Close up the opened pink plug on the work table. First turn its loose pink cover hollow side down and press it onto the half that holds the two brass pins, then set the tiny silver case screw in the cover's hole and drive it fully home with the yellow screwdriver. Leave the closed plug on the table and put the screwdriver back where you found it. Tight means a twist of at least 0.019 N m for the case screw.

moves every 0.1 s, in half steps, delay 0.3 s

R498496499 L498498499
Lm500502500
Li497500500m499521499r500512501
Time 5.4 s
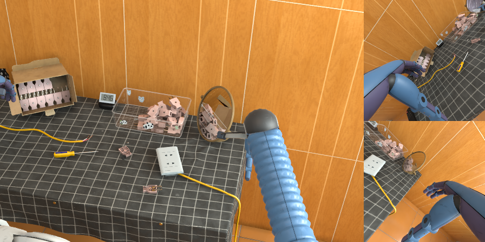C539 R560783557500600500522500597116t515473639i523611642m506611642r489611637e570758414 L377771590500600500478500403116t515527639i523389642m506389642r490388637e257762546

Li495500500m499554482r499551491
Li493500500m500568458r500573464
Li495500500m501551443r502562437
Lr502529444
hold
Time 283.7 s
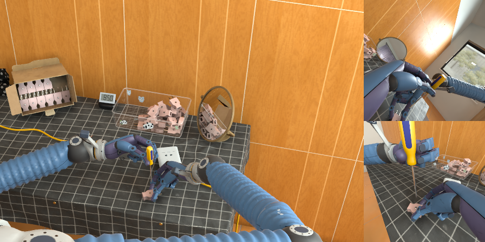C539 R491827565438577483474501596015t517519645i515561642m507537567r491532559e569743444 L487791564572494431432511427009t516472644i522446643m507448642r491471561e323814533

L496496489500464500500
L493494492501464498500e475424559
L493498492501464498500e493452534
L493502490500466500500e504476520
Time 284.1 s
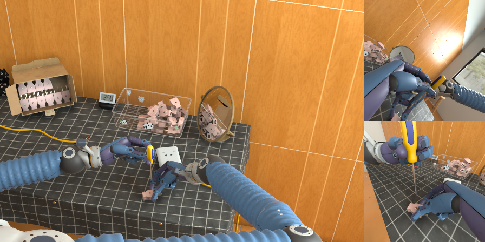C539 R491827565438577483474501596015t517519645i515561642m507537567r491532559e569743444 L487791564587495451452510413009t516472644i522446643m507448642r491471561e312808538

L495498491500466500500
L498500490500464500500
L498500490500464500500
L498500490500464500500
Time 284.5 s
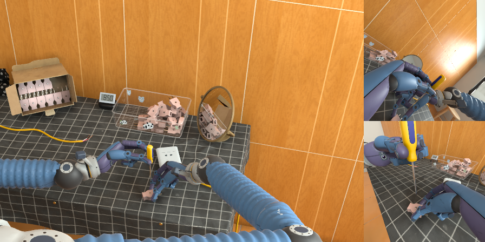C539 R491827565438577483474501596015t517519645i515561642m507537567r491532559e569743444 L486791564597494475476511404009t516472644i522446643m507448642r491471561e309795548

L499500488500464500500
L501500489500464500500e546540473
L501500489500464500500e549540470
L502498492501472498500e541532473
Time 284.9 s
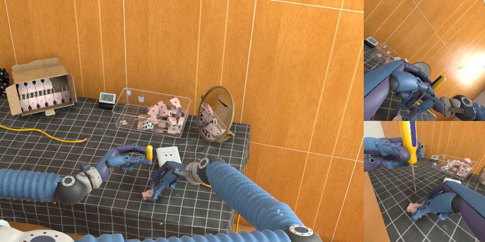C539 R491827565438577483474501596015t517519645i515561642m507537567r491532559e569743444 L486792564600495500501511401009t516472644i522446643m507448642r491471561e313799546

hold
hold
L498496499
L499496497498500499500
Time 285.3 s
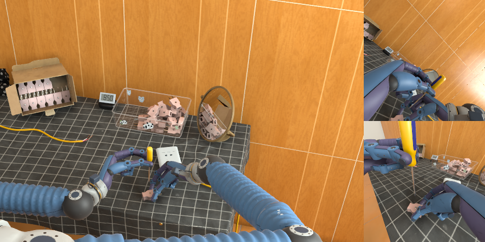C539 R491827565438577483474501596015t517519645i515561642m507537567r491532559e569743444 L486793563597495524524511404009t516472644i522446643m507448642r491471561e321806541

hold
hold
Le505496504
Le507474523
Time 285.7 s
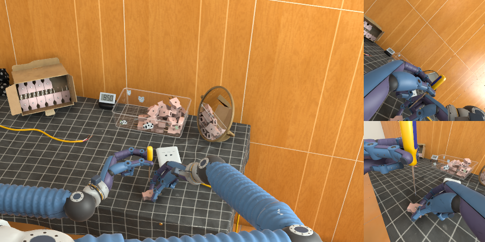C539 R491827565438577483474501596015t517519645i515561642m507537567r491532559e569743444 L486793563597494525526511404009t516472644i522446643m507448642r491471561e321807540

Le510452540
Le511438547
Le514436546
Le516434545
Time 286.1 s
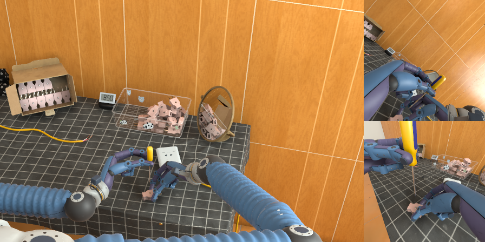C539 R491827565438577483474501596015t517519645i515561642m507537567r491532559e569743444 L486793563597494526526510404009t516472644i522446643m507448642r491471561e322805542

Le520434542
Le522432539
Le525432536
Le527430532
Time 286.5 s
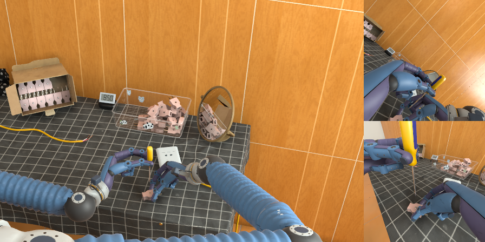C539 R491827565438577483474501596015t517519645i515561642m507537567r491532559e569743444 L486793563597494525526510404009t516472644i522446643m507448642r491471561e324791551

Le530432530
L498494499e528438524
Le518466513
hold
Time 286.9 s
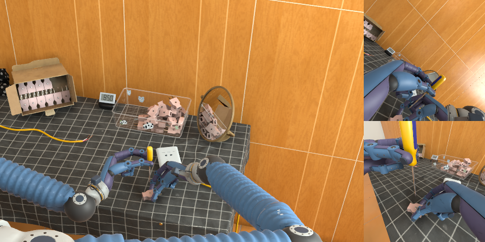C539 R491827565438577483474501596015t517519645i515561642m507537567r491532559e569743444 L486793563597494525526510404009t516472644i522446643m507448642r491471561e328777559

hold
L500502496500490500500e509538485
L501508494498480499500e515574467
L499516493496476498500e519596454
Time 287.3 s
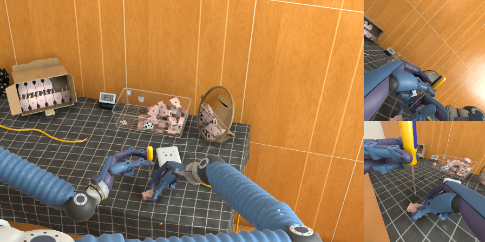C539 R491827565438577483474501596015t517519645i515561642m507537567r491532559e569743444 L486792563597494526526510404009t516472644i522446643m507448642r491471561e331768563

L498520495496474498500e524594449
L498524495496472498500e535578454
L501524494496474498500e541554464
L502520496498484499500e531530477
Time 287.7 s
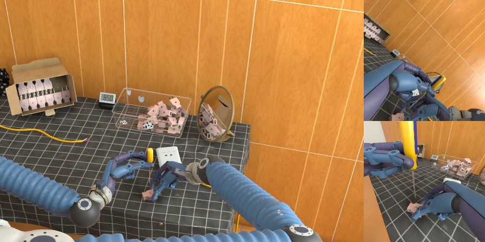C539 R491827565438577483474501596015t517519645i515561642m507537567r491532559e569743444 L486795563593495536536509407009t516472644i522446643m507448642r491471561e333780557

L499514497e515516487
L498508499501498498500e507508494
L498506499
L498500499
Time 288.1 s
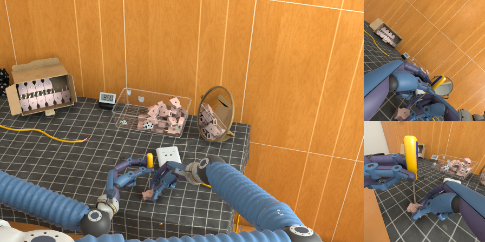C539 R491827565438577483474501596015t517519645i515561642m507537567r491532559e569743444 L486800563586495551551507414009t516472644i522446643m507448642r491471561e338792550

hold
hold
hold
hold
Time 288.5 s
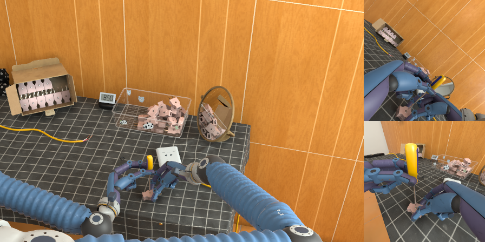C539 R491827565438577483474501596015t517519645i515561642m507537567r491532559e569743444 L486802563585495552552507415009t516472644i522446643m507448642r491471561e339793549

L499500497
L500502496
L500502496
L499502497
L498502499
L498500499500504500500
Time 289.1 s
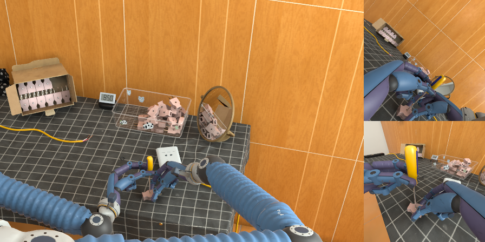C539 R491827565438577483474501596015t517519645i515561642m507537567r491532559e569743444 L486803562585495552552507415009t516472644i522446643m507448642r491471561e339793549

L496498503500516500500
L495500506500530500500e458468524
L493500510500536500500e449458529
L493500510500538500500e449456529
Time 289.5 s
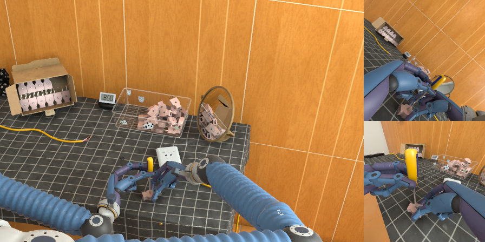C539 R491827565438577483474501596015t517519645i515561642m507537567r491532559e569743444 L486804562587495550550507414009t516472644i522446643m507448642r491471561e339794549

L495500506500540500500e452456526
L496498509500540500500e457454526
L496498509500540500500e460456523
L498498510500540500500e466460520
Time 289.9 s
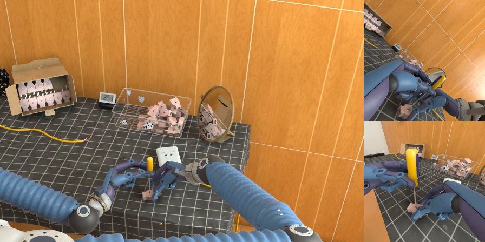C539 R491827565438577483474501596015t517519645i515561642m507537567r491532559e569743444 L486804563596494526527507404009t517472644i522446643m507448642r491471561e329786554

L498498510499540502500e470462517
L498498510499540502500e476468513
L498498510500540500500e481476509
L498498508500536500500
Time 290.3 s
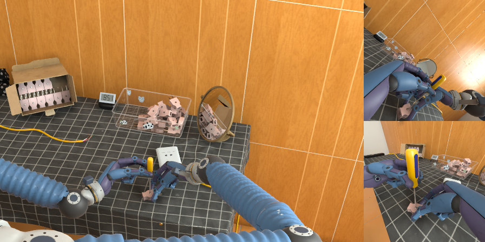C539 R491827565438577483474501596015t517519645i515561642m507537567r491532559e569743444 L486804564600494498499506400009t517472644i522446643m507448642r491471561e320777559

L497498505501524503500
hold
L498498499500502500500
hold
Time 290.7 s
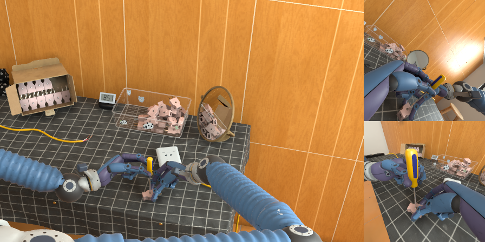C539 R491827565438577483474501596015t517519645i515561642m507537567r491532559e569743444 L486804564596494473473506404009t517472644i522446643m507448642r491471561e315772561

hold
L499496497
L499494497
L499492497
L498490499
hold
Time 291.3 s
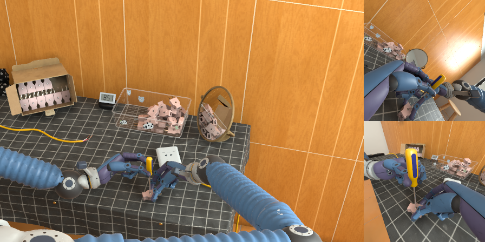C539 R491827565438577483474501596015t517519645i515561642m507537567r491532559e569743444 L486804564596495471471506404009t517472644i522446643m507448642r491471561e314771561

hold
hold
hold
hold
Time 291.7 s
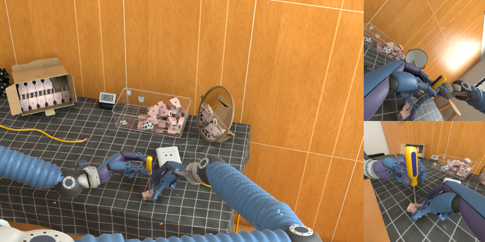C539 R491827565438577483474501596015t517519645i515561642m507537567r491532559e569743444 L486803564596495471471506404009t516472644i522446643m507448642r491471561e314770562

hold
L499498497
hold
L499500497
L498500499
L498502499
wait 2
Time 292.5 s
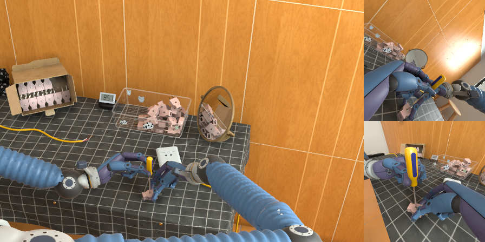C539 R491827565438577483474501596015t517519645i515561642m507537567r491532559e569743444 L486803564596495471471506404009t516472644i522446643m507448642r491471561e314771561

hold
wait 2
L501496503500514500500
L502496505500530500500e504496502
L502496510500536500500
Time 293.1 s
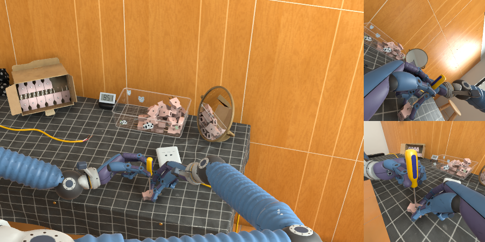C539 R491827565438577483474501596015t517519645i515561642m507537567r491532559e569743444 L486804564596495471471506404009t516472644i522446643m507448642r491471561e314771561

L503498508500534500500
L504498506500534500500
L504498506502536501500
L503498508502536501500
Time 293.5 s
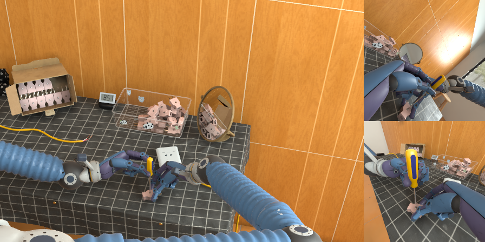C539 R491827565438577483474501596015t517519645i515561642m507537567r491532559e569743444 L486804565588494453453506412009t516472644i522446643m507448642r491471561e315770562

L504496506500536500500
L504496506499536502500
L505496504499536502500e574464502
L505496504500536500500e569490495
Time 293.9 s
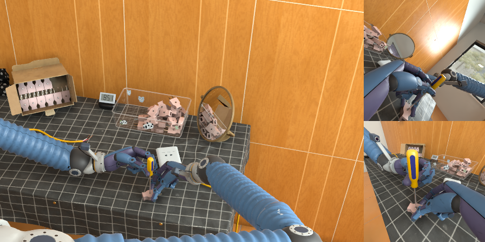C539 R491827565438577483474501596015t517519645i515561642m507537567r491532559e569743444 L487804565573494432433507426009t517472644i522446643m507448642r491471561e326753568

L505496503500536500500e569506490
L507496503500536500500e571512485
L506496501500534500500e568522483
L503496499500522500500
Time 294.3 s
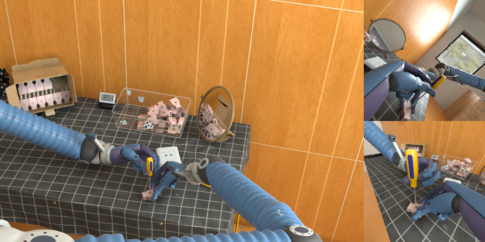C539 R491827565438577483474501596015t517519645i515561642m507537567r491532559e569743444 L487804565553494416416506446009t516472644i522446643m507448642r491471561e340744569

hold
hold
hold
hold
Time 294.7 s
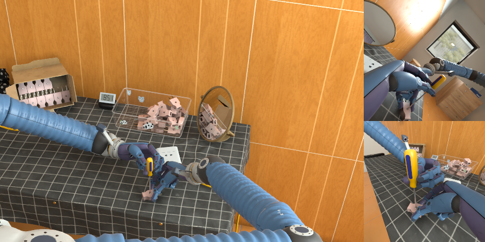C539 R491827565438577483474501596015t517519645i515561642m507537567r491532559e569743444 L487804565536494407407506464009t516472644i522446643m507448642r491471561e351745566

hold
Le521492497
Le532480497
Le530480497
L498492499
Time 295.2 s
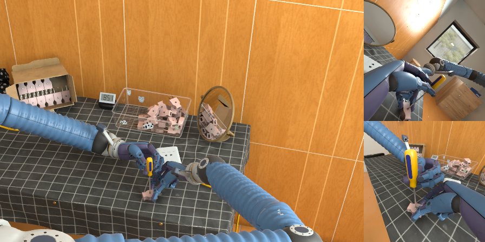C539 R491827565438577483474501596015t517519645i515561642m507537567r491532559e569743444 L487804565536494407407506464009t516472644i522446643m507448642r491471561e351745566

L498488499e504508497
L498488499e496518498
L496490498500494500500e484518501
L491494496501470498500e440514510
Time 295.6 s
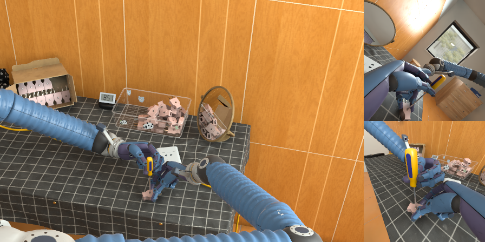C539 R491827565438577483474500596015t517519645i515561642m507537567r491532559e570743444 L487803565536494407407506464009t516472644i522446643m507448642r491471561e355740566

L486494493501446498500e395528512
L485496491500444500500
L487496490500452500500
L491496491500456500500e414590482
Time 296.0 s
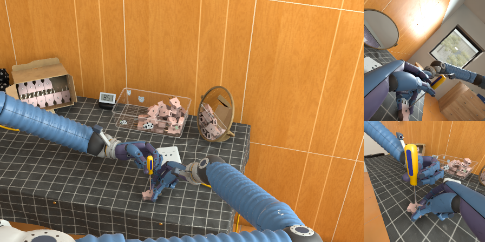C539 R491827565438577483473500596015t517519645i515561642m507537567r491532559e570743444 L487802565549494413413507451009t516472644i522446643m507448642r491471561e347742568

L491498491500456500500e424600473
L492496489500458500500e435612460
L492498489500464500500e449616454
L493496490500468500500e461622442
